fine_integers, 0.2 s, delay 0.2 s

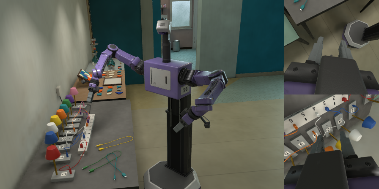R 567 -296 1084, 55 18 -81, 57 63 53, 40. L 527 466 1118, 6 -64 -77, -99 -15 5, 40. Base. Camera 1473 1161 1757, -66 -66 -36, -70 71 -4
56734,-29556,108392,10404,24037,5569,4020,52664,46559,111770,19660,-16561,6685,4013,0,0,0

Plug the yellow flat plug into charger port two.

57477,-27179,108056,9388,23732,5060,4020,52651,46597,111755,19659,-16561,6683,4013,0,0,-2
